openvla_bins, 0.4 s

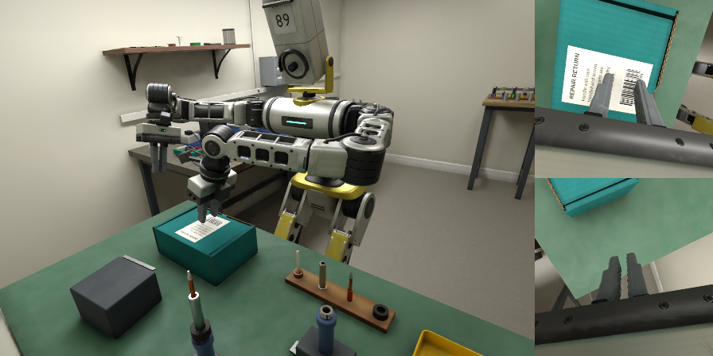R -309 -27 835, -3 100 3, -73 0 -68, 10. L -149 91 740, -23 80 55, 62 -31 72, 28. Base. Camera 467, -6 -92 -39

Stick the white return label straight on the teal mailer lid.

128 128 128 128 128 129 23 127 127 127 128 128 128 66 128 128 128
